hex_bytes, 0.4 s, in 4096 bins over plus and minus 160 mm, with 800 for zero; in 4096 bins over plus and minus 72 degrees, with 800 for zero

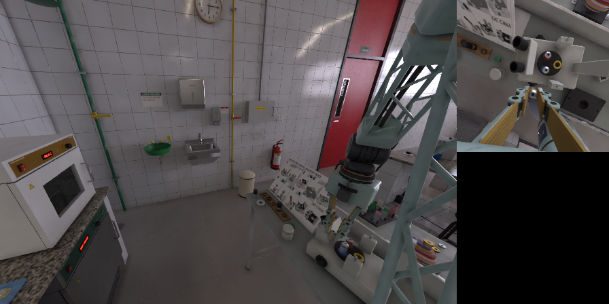R 406 496 435, -4 100 0, 57 2 -82, 23. Base. Camera 713, 0 37 93, 100 0 0

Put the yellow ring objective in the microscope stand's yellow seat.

ABBB067AE805815814EB5800800800
